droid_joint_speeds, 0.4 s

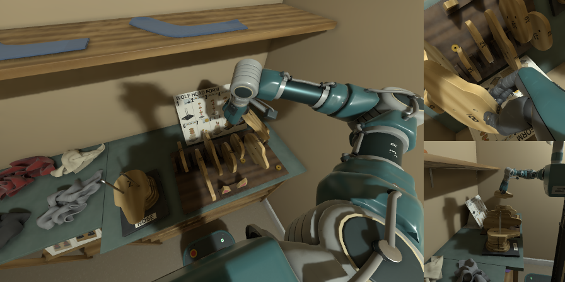R joints 85 68 -80 124 69 -92 -54, 473 -292 336, 44 -68 -58, -1 65 -76, 11, tips 15 34 124, 23 59 126, 6 59 124, -10 43 56, -22 42 51. Torso joints 811. Base. Head -20 53. Camera 122 -31 724, 56 -20 -80, -34 -94 0

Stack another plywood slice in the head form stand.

[0.16, -0.70, -0.41, 0.15, -0.29, -0.71, 0.58, 1.00, 0.000, 0.000, 0.000, 0.000, 0.000, 0.000, 0.000, 0.000, 0.000, 0.000, 0.000, 0.000, 0.000, 0.000, 0.000, -0.001, 0.000, 0.000, 0.000, 0.00, 0.00]
